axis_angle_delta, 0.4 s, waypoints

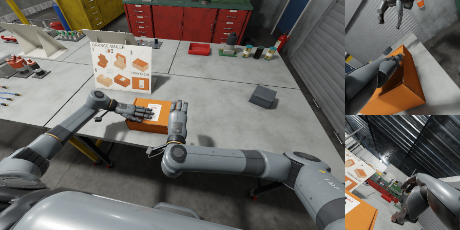R 479 67 210, 82 5 -58, 58 2 82, 70, tips 16 4 124, 28 90 125, 6 90 124, -16 89 121. L 517 300 49, 8 -23 -97, -23 94 -24, 29, tips 58 -103 74, 33 -143 96, 6 -155 99, -22 -145 96. Base. Camera 124 14 654, 61 12 -78, 19 -98 0

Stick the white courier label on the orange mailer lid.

right position: 0.1 0.1 0.0; gripper: 7.0; thumb: 0.0 0.0 0.0; index: 0.0 0.0 0.0; middle: 0.0 0.0 0.0; ring: 0.0 0.0 0.0
left position: -1.1 0.2 -0.8; rotation: 0.82 0.41 -0.40 2.3; gripper: 1.4; index: 0.0 0.2 0.3; middle: 0.0 0.9 0.9; ring: 0.0 0.1 -0.1
base: 0.0 0.0 0.0
